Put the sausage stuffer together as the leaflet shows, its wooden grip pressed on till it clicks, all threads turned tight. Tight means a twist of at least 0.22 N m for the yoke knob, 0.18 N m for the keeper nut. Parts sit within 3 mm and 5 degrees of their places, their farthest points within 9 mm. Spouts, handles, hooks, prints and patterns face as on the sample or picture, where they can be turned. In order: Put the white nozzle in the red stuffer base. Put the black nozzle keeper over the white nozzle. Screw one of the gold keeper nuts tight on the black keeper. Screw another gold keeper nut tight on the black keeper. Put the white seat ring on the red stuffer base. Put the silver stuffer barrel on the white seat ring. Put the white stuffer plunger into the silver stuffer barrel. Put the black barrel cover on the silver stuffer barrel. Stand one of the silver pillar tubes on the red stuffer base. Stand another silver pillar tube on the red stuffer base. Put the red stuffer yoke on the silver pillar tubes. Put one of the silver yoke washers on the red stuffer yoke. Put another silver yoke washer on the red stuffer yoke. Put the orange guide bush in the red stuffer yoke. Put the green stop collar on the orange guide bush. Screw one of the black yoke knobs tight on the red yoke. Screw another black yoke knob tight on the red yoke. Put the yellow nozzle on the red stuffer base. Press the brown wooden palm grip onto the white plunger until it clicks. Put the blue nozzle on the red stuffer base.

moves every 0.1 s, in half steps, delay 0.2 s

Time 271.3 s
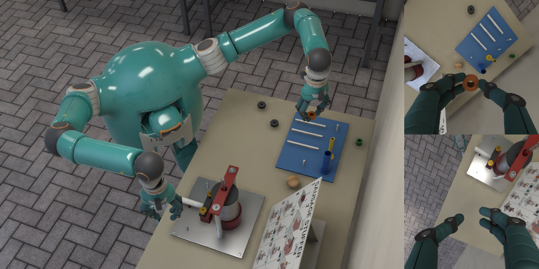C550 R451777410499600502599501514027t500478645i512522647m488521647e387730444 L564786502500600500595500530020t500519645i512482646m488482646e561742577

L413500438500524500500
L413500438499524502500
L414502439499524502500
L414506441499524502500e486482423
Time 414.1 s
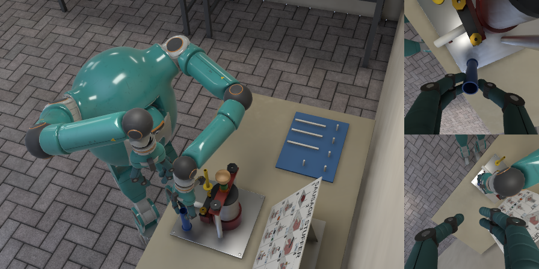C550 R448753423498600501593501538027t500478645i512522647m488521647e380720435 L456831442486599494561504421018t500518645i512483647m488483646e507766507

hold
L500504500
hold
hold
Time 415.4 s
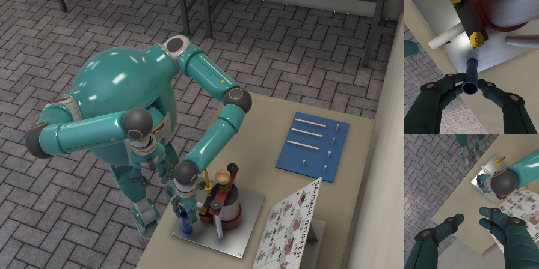C550 R448753423498600501593501538027t500478645i512522647m488521647e380720435 L456837442485599495561505421018t500518645i512482647m488483646e506770507

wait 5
Lt500495499i500504499m500504499
Lt500501500i500499500m500499500
Lt500502500i500498500m500498500
Lt500503500i500497500m500497500
Lt500503500i500496500m500496500
Lt500505500i500495500m500495500
Li500497500
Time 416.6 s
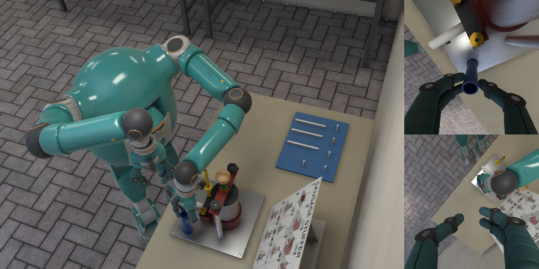C550 R448753423498600501593501538027t500478645i512522647m488521647e380720435 L456836442485599495561505421022t500520646i512480647m488481647e506770507

L500498500
L500482500
L500466500
L500464500
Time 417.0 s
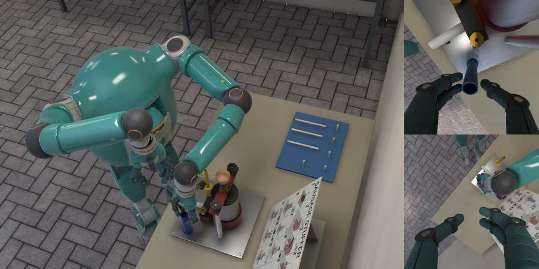C550 R448753423498600501593501538027t500478645i512522647m488521647e380720435 L456836442485599495561505421031t500525646i512476647m488477647e506770507

L500470500502500501500
L500482500
L501494498
hold
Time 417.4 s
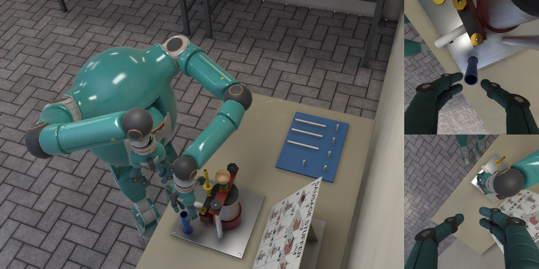C550 R448753423498600501593501538027t500478645i512522647m488521647e380720435 L456829442485599495561505421032t500525646i512476647m488476647e507766507

L500500500
L500498504t500504500i500496500m500496500
L507484526t500507500i500493500m500493500
L514468550
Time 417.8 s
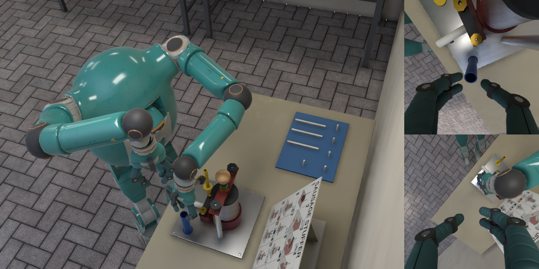C550 R448753423498600501593501538027t500478645i512522647m488521647e380720435 L456829442485599495561506421032t500525646i512476647m488476647e507766507

L522456570t500503500
L522450582
L522446586
L524446587
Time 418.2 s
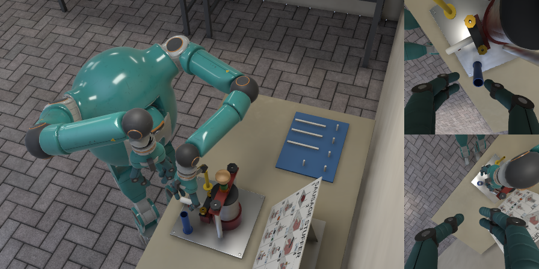C550 R448753423498600501593501538027t500478645i512522647m488521647e380720435 L459822452485599495561505421044t500531646i512470647m488470647e514762514

L524444587501500503500
L523446585
L520454574
L515466558
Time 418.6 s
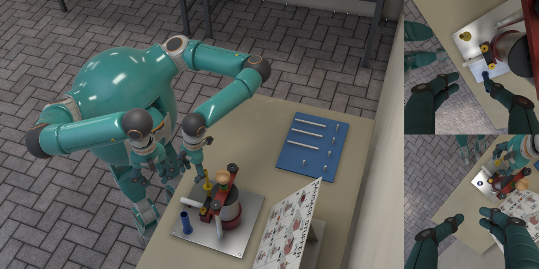C550 R448753423498600501593501538027t500478645i512522647m488521647e380720435 L465810471485599494561505421045t500531646i512469647m488469647e525755529

L507482531
L501494507
hold
L501500498
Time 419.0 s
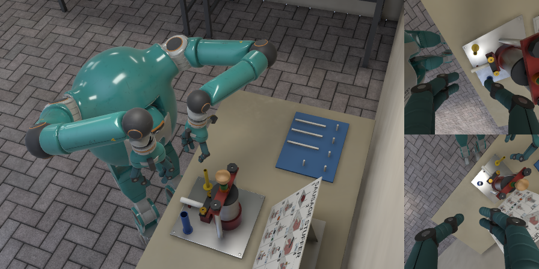C550 R448753423498600501593501538027t500478645i512522647m488521647e380720435 L468803483485599494561505421045t500531646i512469647m488469647e529750540

hold
hold
hold
hold
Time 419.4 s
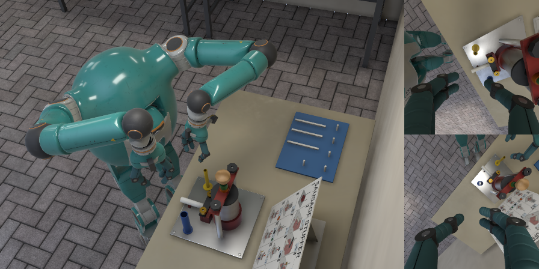C550 R448753423498600501593501538027t500478645i512522647m488521647e380720435 L468803483484599495561505421045t500531646i512469647m488469647e529750540

hold
hold
hold
hold
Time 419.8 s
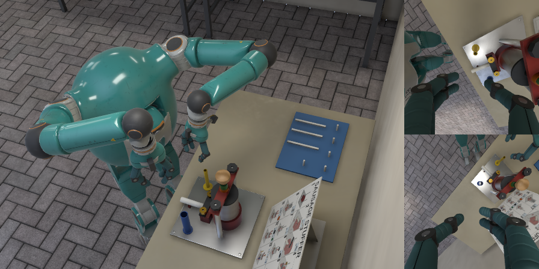C550 R448753423498600501593501538027t500478645i512522647m488521647e380720435 L468803483484599495561505421045t500531646i512469647m488469647e529750540

hold
hold
hold
hold
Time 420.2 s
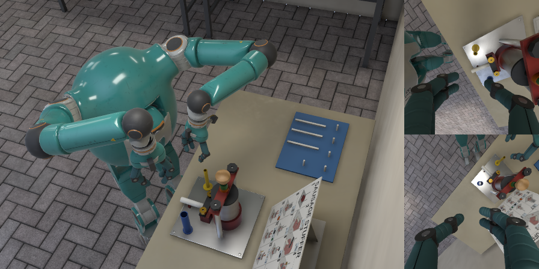C550 R448753423498600501593501538027t500478645i512522647m488521647e380720435 L468803483484599495561505421045t500531646i512469647m488469647e529750540

done
